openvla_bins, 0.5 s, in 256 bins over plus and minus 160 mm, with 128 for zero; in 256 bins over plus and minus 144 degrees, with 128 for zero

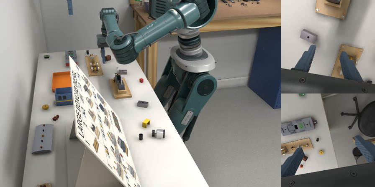R -368 -442 1597, 0 87 49, -23 -48 85, 110. L -138 -156 1413, 0 87 49, -97 12 -20, 53. Base. Camera 1485, 0 -87 -49

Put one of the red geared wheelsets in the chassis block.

128 128 128 128 128 128 255 60 102 163 128 128 128 123 128 128 128
